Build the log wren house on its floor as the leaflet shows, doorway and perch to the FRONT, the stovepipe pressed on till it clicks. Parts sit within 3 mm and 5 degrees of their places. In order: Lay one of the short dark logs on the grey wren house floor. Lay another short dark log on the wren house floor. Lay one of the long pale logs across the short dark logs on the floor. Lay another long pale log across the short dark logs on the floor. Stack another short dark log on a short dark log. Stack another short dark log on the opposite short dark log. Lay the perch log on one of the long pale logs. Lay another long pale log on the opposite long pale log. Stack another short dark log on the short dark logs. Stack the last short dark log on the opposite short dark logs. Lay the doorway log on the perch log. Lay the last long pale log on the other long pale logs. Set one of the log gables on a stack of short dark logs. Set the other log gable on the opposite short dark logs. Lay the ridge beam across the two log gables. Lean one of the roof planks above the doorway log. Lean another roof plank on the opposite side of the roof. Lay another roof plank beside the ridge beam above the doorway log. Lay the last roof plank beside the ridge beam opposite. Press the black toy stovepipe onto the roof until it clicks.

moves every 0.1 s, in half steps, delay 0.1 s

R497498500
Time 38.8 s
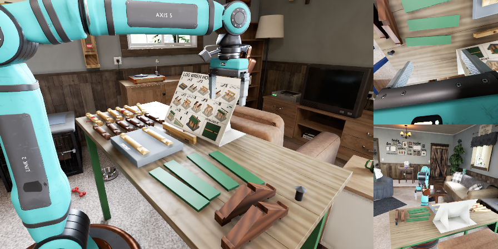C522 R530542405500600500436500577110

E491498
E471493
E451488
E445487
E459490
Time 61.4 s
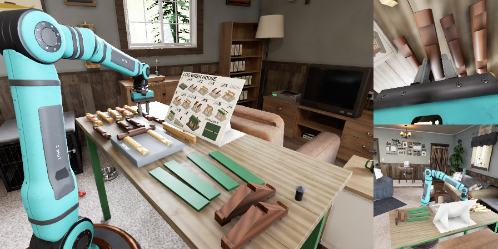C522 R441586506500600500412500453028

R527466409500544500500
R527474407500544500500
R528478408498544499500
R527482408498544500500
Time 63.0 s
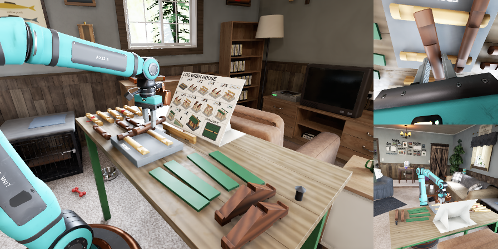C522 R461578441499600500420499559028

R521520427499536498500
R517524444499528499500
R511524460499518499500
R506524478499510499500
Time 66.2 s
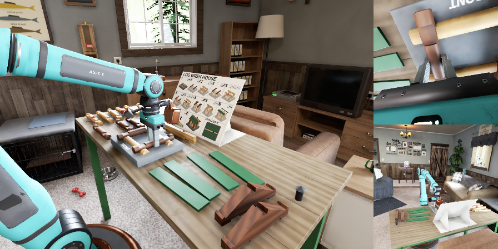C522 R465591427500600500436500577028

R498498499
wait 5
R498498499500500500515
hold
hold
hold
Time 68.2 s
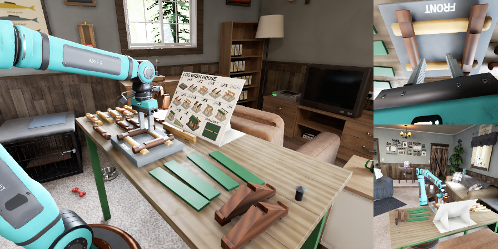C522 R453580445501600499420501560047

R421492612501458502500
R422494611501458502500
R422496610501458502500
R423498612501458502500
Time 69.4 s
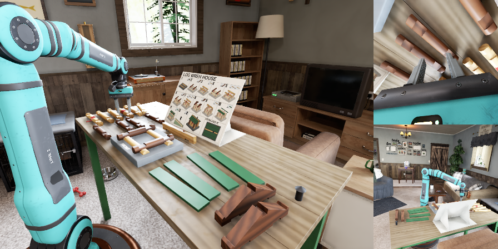C522 R412581506501600500401501485047

R425510610500458502500
R425512610500458502500
R425516609502458501500
R425518607502460501500
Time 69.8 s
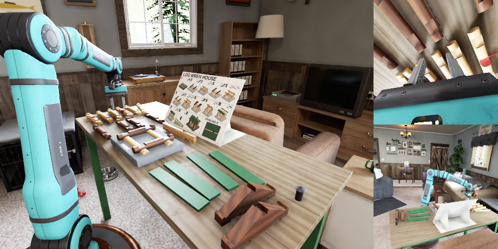C522 R398583526501600499408500460047

R431520598502462501500
R441522587501468503500
R459526562502476501500
R472526539502484501500
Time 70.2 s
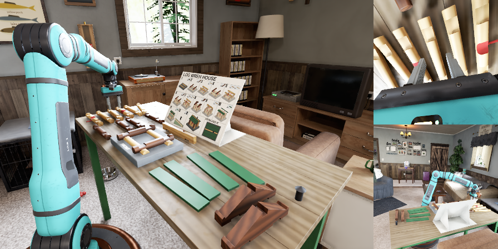C522 R388587541500600499418500443047

R486518517
R495510506
R500504500
hold
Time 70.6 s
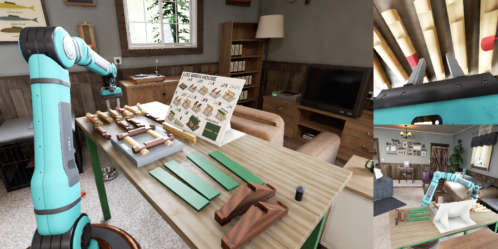C522 R386591545500600500421500439047

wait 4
R501496496
hold
hold
R500496497
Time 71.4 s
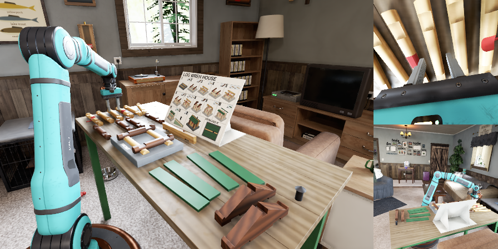C522 R386591544500600500421500439047

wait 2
R500514500
R500530500
R500542500
R500538497
R500526497
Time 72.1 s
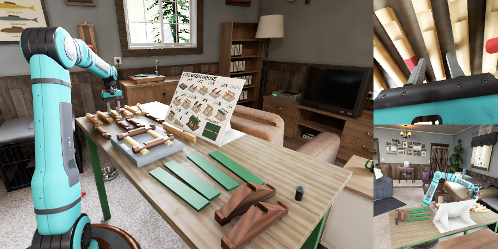C522 R386596545500600500421500439047

R500512497
hold
hold
R500496497500500500479
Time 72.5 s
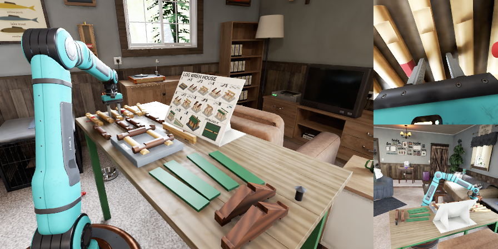C522 R386599545500600500421500439047

hold
hold
hold
hold
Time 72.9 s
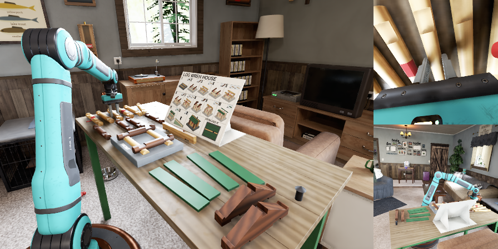C522 R386599545500600500421500439028

R501498498500500500497
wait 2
R500480497
R502460491
R513438470
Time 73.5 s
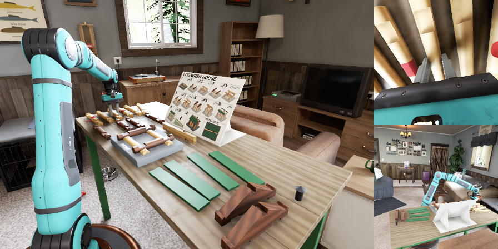C522 R386597544500600500421500439028

R527430445
R541434418
R549444401
R554458388
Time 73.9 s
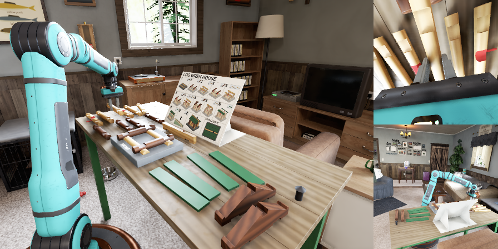C522 R392586532500600500421500439028

R558464386500498500500
R556472384
R560474384
R559480383
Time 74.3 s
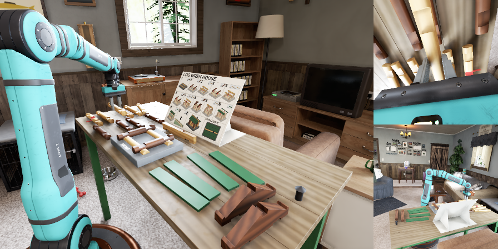C522 R403580511500600500421500438028

R559482383
R557484382
R557486382
R558488381498498499500
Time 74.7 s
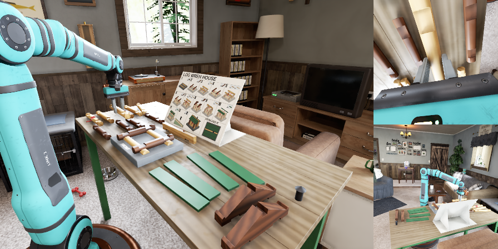C522 R413578491499600500421500438028

R560490382
R560492382
R559496381
R560498381
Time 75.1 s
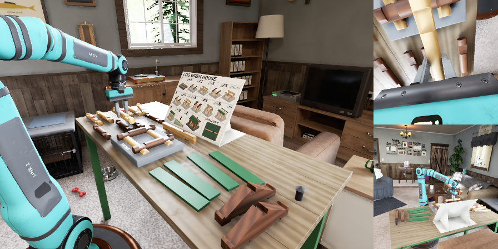C522 R424577469499600500422500437028

R560500381
R558502383
R557504384498498499500
R554508395
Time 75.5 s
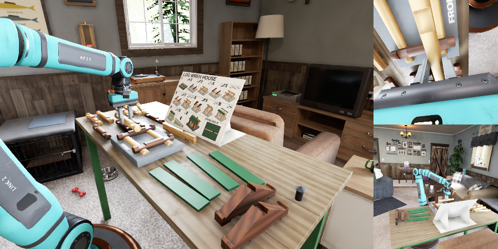C522 R435577448499600500422500437028

R547512407
R537516429
R525518448
R514518473
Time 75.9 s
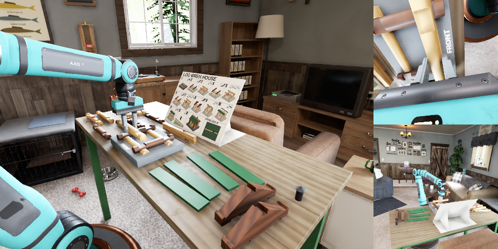C522 R441580435499600500423499437028

R506516487
R503510497
hold
hold
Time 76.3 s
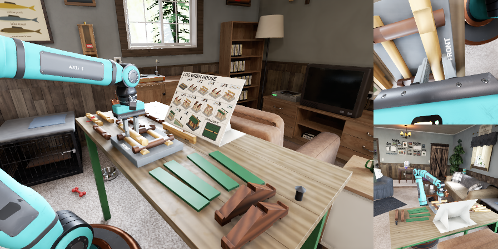C522 R443583433500600499423499437028

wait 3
R497498500
R497500500
hold
hold
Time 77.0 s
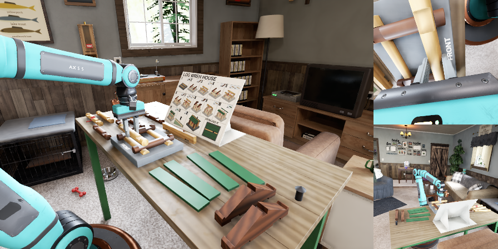C522 R443583433500600499423499437028

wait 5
R498502499
R498506499
R498510499
R498510499
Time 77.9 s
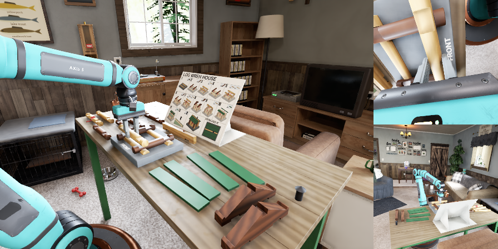C522 R443584433500600499423500437028

R498510499
R498510499
R498510499
R498512499
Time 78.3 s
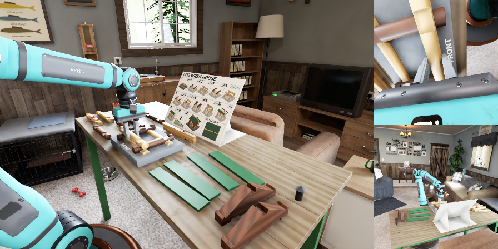C522 R443587433500600499423499437028

R498512499
R498508499
R498504499
R498498499
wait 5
R498498499500500500514
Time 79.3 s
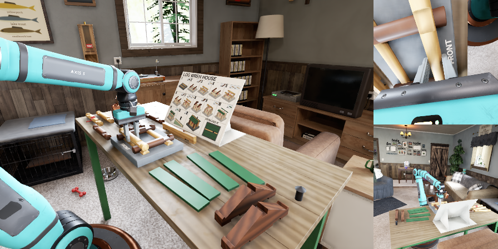C522 R443588433500600499423500437028

hold
hold
hold
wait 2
R500480500
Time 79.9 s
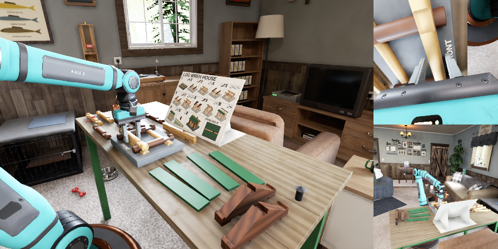C522 R443588433500600499423499437042

R496462505
R481450526
R463452552
R445466579500498500500
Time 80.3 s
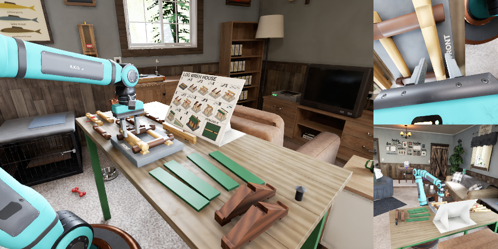C522 R441582435500600499423500437042

R436478595502498501505
R429488602
R426494605
R424496606
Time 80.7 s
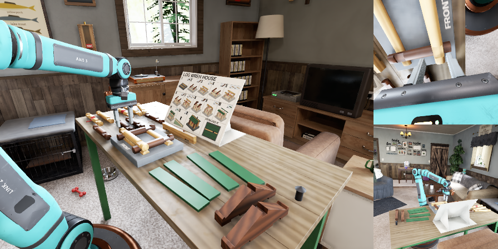C522 R428578455500600500423500436047

R424500606502498501500
R426502605
R427504606
R426506605
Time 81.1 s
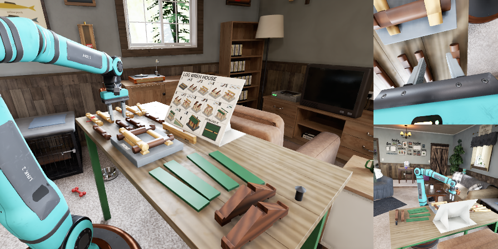C522 R416578471500600500424500435047

R426506605
R426508605502498501500
R428508607
R429510605
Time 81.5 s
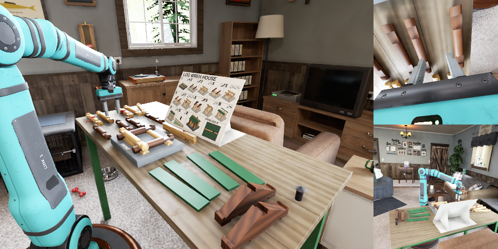C522 R402579493500600500424500435047

R428512605
R427514603
R428516604
R429518603500498500500
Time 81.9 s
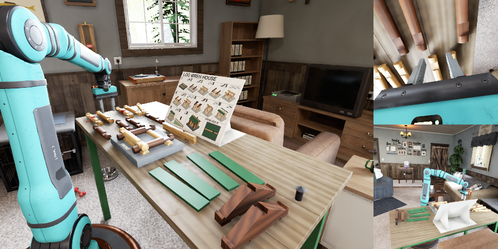C522 R389582512500600500424500435047

R431520601
R435522592
R443524580
R460526558
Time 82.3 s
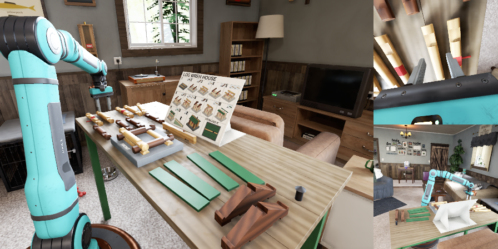C522 R377586530501600499425500434047

R474526536
R490520515
hold
R499502499
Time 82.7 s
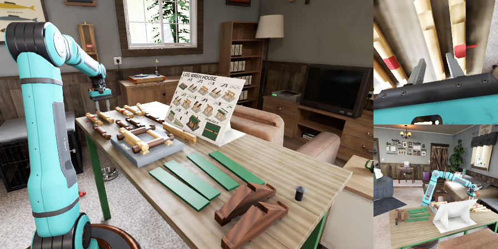C522 R373591535500600499425500434047

hold
hold
R501514499
R501532499
R501544499501500501500
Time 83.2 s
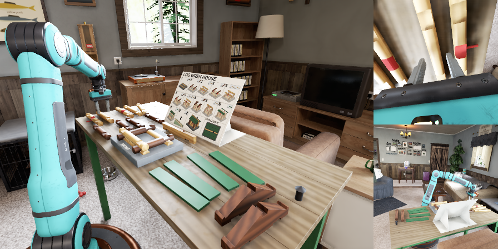C522 R373593535500600500425500434047

R500540497
R500526497
R500512497
hold
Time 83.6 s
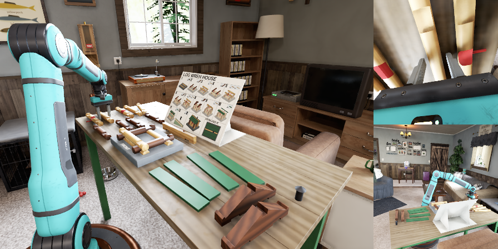C522 R373599535500600500425500434047

hold
R500496497501500499479
hold
hold
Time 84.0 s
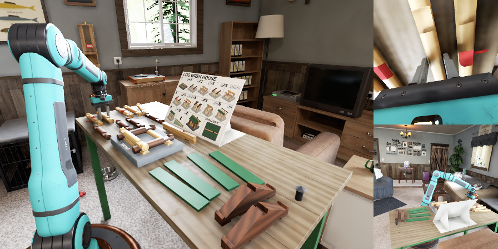C522 R374599535500600500425500434028

hold
hold
R500498497500500500497
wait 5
R501496496
hold
hold
hold
R501480499
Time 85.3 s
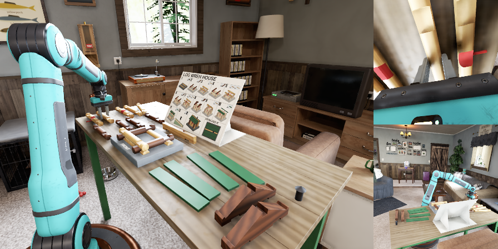C522 R374599535500600500425500434028

R505460494
R521440479
R541430459
R564434436
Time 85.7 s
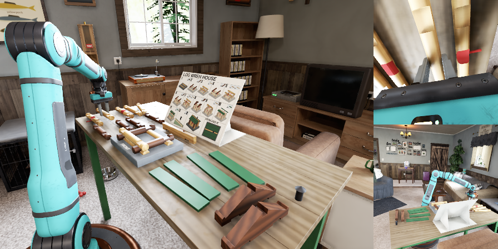C522 R376593533500600500425500434028

R579444423
R587458417
R590464414
R591472412499502499500
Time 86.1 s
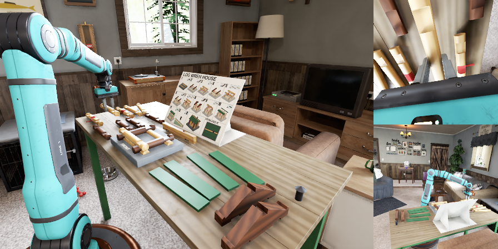C522 R390583520500600501425500434028

R592476411
R593480412
R594482410
R594484410500502500500
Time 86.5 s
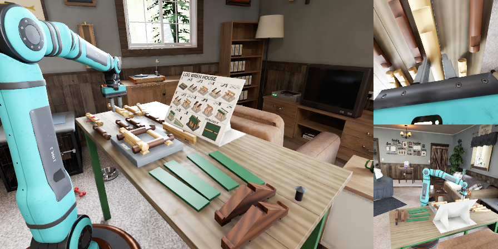C522 R409579502500600500424500435028

R594486410
R593490411
R594492409
R595494410
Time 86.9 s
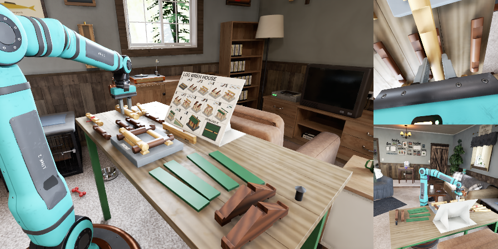C522 R426577486499600501424500435028

R595494410498502499500
R595496410
R595500410
R596502411
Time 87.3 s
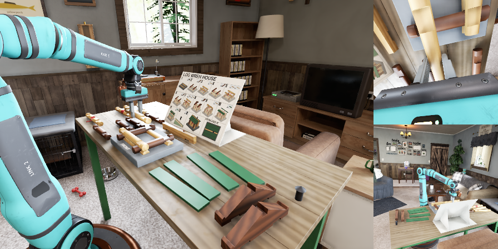C522 R443577470499600501423500436028

R594506412
R586508419500502497500
R576514428
R556516445
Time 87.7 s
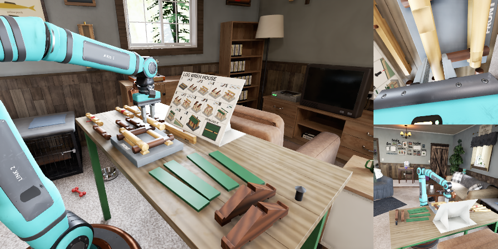C522 R459579455499600501423500436028

R540518461
R522518479
R510518490
R503510497
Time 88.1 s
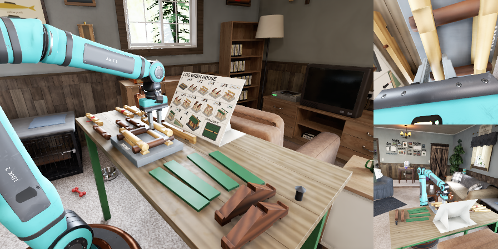C522 R464583450500600501423500437028

hold
hold
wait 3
R497498500
hold
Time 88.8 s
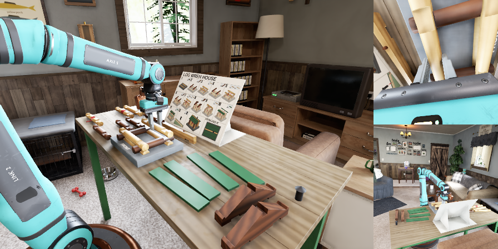C522 R464583450500600500423500437028

hold
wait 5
R498502499
R497506500
R497510500
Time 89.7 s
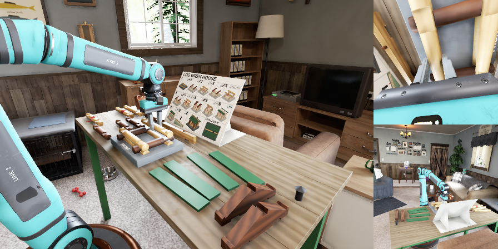C522 R464584451500600500423500437028

R498510499
R498510499
R498510499
R498512499
